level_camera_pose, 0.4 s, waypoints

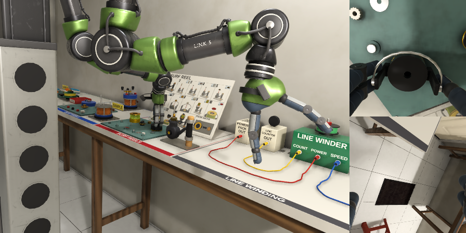R 250 154 539, 52 82 -24, 81 -56 -14, 126, tips 0 -75 146, 12 74 147, -12 74 147. L -65 298 1242, 0 100 0, -25 0 97, 68, tips 0 43 145, 12 -41 147, -12 -42 147. Base. Camera 338, 1 21 98, 100 -7 0
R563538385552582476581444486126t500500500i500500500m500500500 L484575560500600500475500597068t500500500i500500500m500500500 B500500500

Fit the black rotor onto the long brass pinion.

R563538385552582476582444488126 L484572561500600500475500597053t500489499i500510499m500510499
